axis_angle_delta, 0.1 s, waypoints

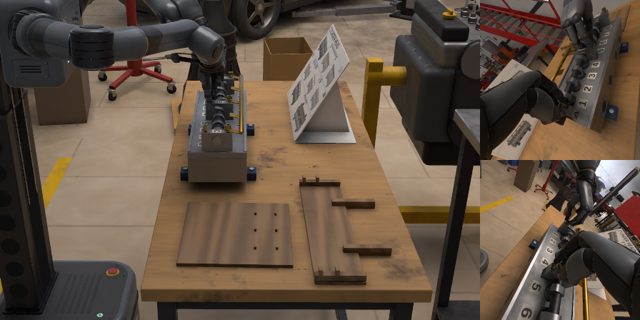R 520 -63 186, 0 6 -100, 10 99 6, 5, tips 16 35 123, 24 57 125, 6 56 124, -13 41 58. L 517 148 187, 5 -5 -100, -76 65 -7, 4, tips 17 -38 122, 25 -59 124, 6 -58 124, -13 -40 58. Base. Camera 617 -1826 865, 0 89 -45, 100 1 0

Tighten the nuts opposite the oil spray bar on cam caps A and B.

right position: -0.2 0.2 0.0; rotation: 0.00 -0.01 -1.00 37.2; gripper: 0.0; thumb: 0.3 1.0 -0.3; index: 0.0 -0.6 -0.2; middle: 0.0 -0.4 -0.1; ring: 0.0 0.2 -0.2
left position: 0.1 0.1 0.1; rotation: 0.00 -0.01 -1.00 40.0; gripper: 0.0; thumb: 0.1 -1.7 -0.7; index: -0.1 0.9 -0.4; middle: 0.0 1.0 -0.5; ring: 0.0 -0.1 -0.1
base: 0.0 0.0 0.0
